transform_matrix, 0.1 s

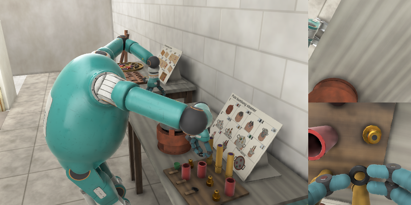R 441 -234 78, 7 1 -100, -23 97 0, 20, tips 0 -20 129, 12 17 131, -12 16 130. L 363 245 190, 0 2 -100, 87 50 1, 126, tips 0 95 132, 12 -93 134, -12 -93 134. Base. Camera -86 -1190 769, 28 89 -37, 95 -31 -2
right matrix: -0.971 -0.228 0.072 0.441 -0.228 0.974 0.013 -0.234 -0.073 -0.004 -0.997 0.078; gripper: 0.020; thumb: 0.000 -0.020 0.129; index: 0.012 0.017 0.131; middle: -0.012 0.016 0.130
left matrix: -0.501 0.865 0.002 0.363 0.865 0.501 0.021 0.245 0.017 0.012 -1.000 0.190; gripper: 0.126; thumb: 0.000 0.095 0.132; index: 0.012 -0.093 0.134; middle: -0.012 -0.093 0.134
base: 0.000 0.000 0.000

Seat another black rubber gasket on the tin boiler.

right matrix: -0.970 -0.236 0.063 0.441 -0.235 0.972 0.013 -0.230 -0.065 -0.002 -0.998 0.129; gripper: 0.016; thumb: 0.000 -0.019 0.129; index: 0.012 0.015 0.130; middle: -0.012 0.015 0.130
left matrix: -0.502 0.865 0.003 0.363 0.865 0.501 0.021 0.245 0.017 0.013 -1.000 0.190; thumb: 0.000 0.095 0.131; index: 0.012 -0.094 0.134; middle: -0.012 -0.094 0.134
